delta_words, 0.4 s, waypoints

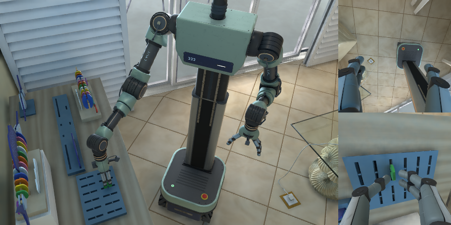R -269 1295 793, 8 98 -19, 35 -21 -91, 17, tips 0 -18 146, 12 17 146, -12 16 146. L 393 1156 900, 0 100 0, -94 0 35, 126, tips 0 75 145, 12 -74 147, -12 -74 147. Base. Camera 1375, 2 72 70, 100 -3 0

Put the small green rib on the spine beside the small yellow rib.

R left 1 down 20 away 3 tipaway 0 open 1t500500500i500500500m500500500 L right 0 B500500500
